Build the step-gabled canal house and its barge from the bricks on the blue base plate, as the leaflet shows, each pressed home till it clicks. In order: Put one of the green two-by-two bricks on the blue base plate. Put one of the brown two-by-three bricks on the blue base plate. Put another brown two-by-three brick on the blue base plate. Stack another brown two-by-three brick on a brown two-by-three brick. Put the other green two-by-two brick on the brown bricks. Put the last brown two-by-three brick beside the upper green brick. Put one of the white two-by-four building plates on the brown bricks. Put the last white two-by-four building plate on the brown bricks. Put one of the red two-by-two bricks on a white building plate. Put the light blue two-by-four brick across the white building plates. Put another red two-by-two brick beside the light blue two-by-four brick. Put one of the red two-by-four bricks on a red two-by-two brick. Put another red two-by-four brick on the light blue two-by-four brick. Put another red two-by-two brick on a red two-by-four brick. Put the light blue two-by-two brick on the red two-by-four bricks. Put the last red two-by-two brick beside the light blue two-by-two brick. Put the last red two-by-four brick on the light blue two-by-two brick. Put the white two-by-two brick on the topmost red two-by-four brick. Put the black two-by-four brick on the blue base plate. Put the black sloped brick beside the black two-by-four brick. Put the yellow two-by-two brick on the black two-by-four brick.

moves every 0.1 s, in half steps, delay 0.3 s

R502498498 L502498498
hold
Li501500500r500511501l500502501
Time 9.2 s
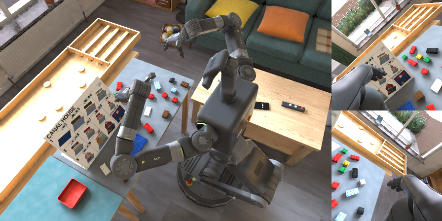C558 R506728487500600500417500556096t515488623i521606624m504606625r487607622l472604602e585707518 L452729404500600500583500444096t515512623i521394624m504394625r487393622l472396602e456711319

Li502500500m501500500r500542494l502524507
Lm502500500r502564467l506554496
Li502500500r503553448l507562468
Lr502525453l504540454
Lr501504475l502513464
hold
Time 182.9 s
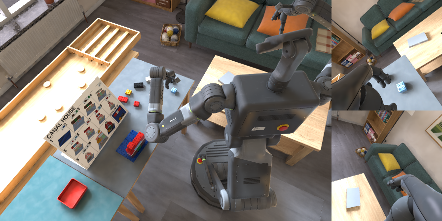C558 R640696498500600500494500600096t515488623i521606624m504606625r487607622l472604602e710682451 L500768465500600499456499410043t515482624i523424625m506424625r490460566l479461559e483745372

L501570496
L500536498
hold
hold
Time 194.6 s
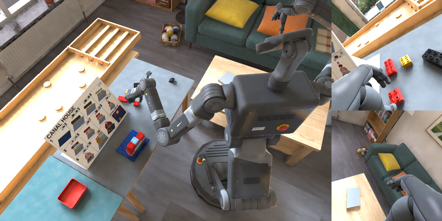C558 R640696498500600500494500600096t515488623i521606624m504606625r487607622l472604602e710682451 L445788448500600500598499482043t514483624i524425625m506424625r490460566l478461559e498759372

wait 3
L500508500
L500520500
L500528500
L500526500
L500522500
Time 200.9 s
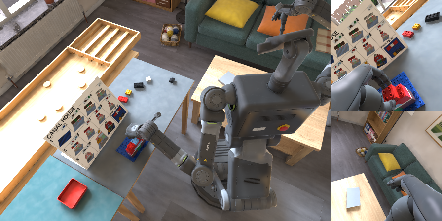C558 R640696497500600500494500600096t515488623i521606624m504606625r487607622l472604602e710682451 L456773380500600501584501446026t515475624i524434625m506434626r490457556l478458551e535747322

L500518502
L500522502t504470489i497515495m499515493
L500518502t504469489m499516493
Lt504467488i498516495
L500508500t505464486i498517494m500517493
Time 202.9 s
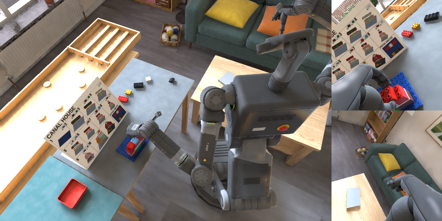C558 R640696497500600500494500600096t515488623i521606624m504606625r487607622l472604602e710682451 L456774383500600500585500447032t515478624i523431625m506431626r490457556l478458551e535748323

L511498633493490503500t500512500i501486500m500486500r500503504
L500496637493490503500i500493500r500501505l500500503
L489498634493488503500i500498500l500500502
L469498629492488503500l500500502
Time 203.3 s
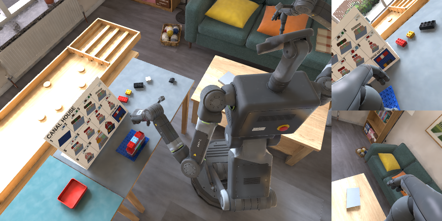C558 R640696498500600500494500600096t515488623i521606624m504606625r487607622l472604602e710682451 L460774405498600496588500452066t515494624i523413625m506414626r490459561l478460556e526756334

L448498622491488505500
L422496606493488505500r500500501
L404498587493488503500
L390500575495490503500
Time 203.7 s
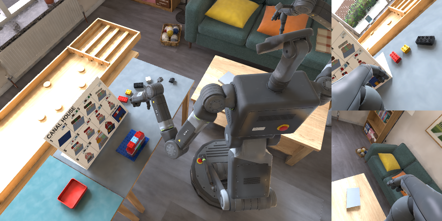C558 R640696498500600500494500600096t515488623i521606624m504606625r487607622l472604602e710682451 L456774432497600491592499460075t515498624i523408625m506408626r490460565l478461559e508761358

L387504566495490503500
L401528554496492501500
L423552541498496502500
L458564522
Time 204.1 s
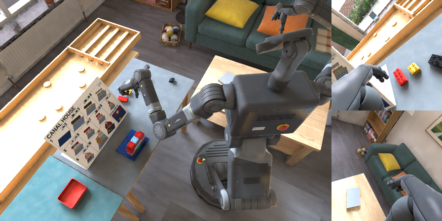C558 R640696498500600500494500600096t515488623i521606624m504606625r487607622l472604602e710682451 L435774450495599485595500468075t515498624i523408625m506408626r490460566l478461559e493756380

L487560508502500502500
L502538500
L504514499
hold
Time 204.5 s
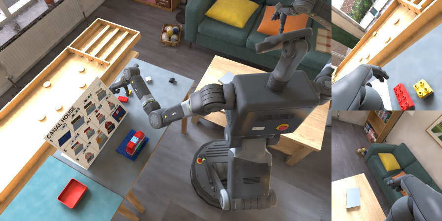C558 R640696498500600500494500600096t515488623i521606624m504606625r487607622l472604602e710682451 L421784458496598482596499471075t515498624i523408625m506408626r490460566l478461559e488750393

hold
hold
hold
L502498498
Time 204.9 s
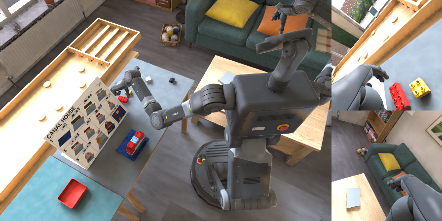C558 R640696498500600500494500600096t515488623i521606624m504606625r487607622l472604602e710682451 L422788458495598483596500471075t515498624i523408625m506408626r490460566l478461559e489752392

L505498497
hold
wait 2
L500506500
L498518500
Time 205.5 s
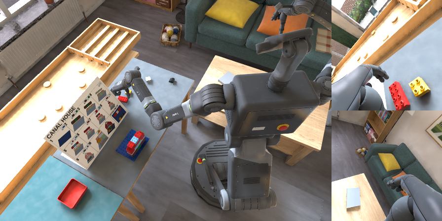C558 R640696498500600500494500600096t515488623i521606624m504606625r487607622l472604602e710682451 L422788457495598483596500471075t515498624i523408625m506408626r490460566l478461559e490752392

L500526500
L500524500
L502520500500498500500
L502514500
L502506500
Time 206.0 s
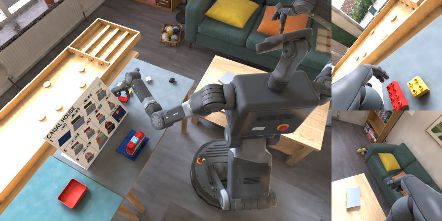C558 R640696498500600500494500600096t515488623i521606624m504606625r487607622l472604602e710682451 L422792457495598483596500471075t515498624i523408625m506408626r490460566l478461559e490753392

hold
hold
L502498498t500496500i500503500m500502500
L502500498t500491500i500508500m500508500
